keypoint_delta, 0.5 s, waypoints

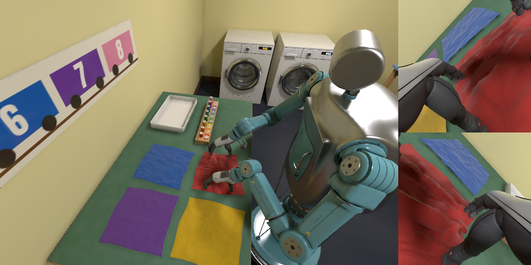R 122 788 718, 3 100 -1, -98 4 20, 88, tips 15 -4 125, 21 98 125, 4 98 125. L 98 805 525, -3 100 1, 98 3 -20, 96, tips 14 12 123, 21 -102 125, 4 -105 125. Base. Camera 818, 0 66 75, 100 -1 0

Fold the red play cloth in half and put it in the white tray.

R500500500504500499495500501t500500500i500500500m500500500 L494501500472500506524500495t501474504i500516503m500510501 B500500500
